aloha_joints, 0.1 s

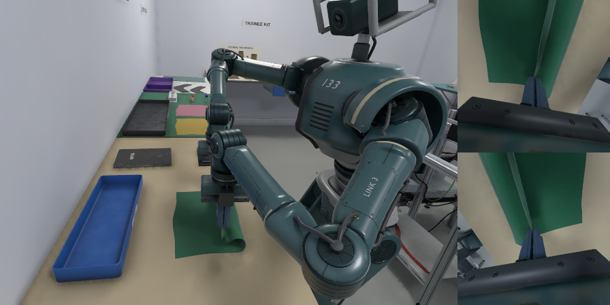R joints 99 22 -113 111 -88 70 -3, 378 -50 64, 0 -1 -100, 100 0 0, 2. L joints 53 42 -61 120 -112 104 157, 374 154 61, 0 -1 -100, -100 2 0, 2. Torso joints 414. Base. Camera 452 694 493, -13 -90 -41, -99 12 6
[0.927, 0.726, -1.072, 2.093, -1.961, 1.816, 2.747, 0.02, 1.734, 0.381, -1.968, 1.929, -1.540, 1.215, -0.058, 0.02, 0.414, 0.000, 0.000, 0.000]

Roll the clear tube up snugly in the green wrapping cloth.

[0.927, 0.726, -1.072, 2.094, -1.961, 1.816, 2.747, 0.15, 1.734, 0.381, -1.968, 1.929, -1.539, 1.215, -0.058, 0.14, 0.414, 0.000, 0.000, 0.000]
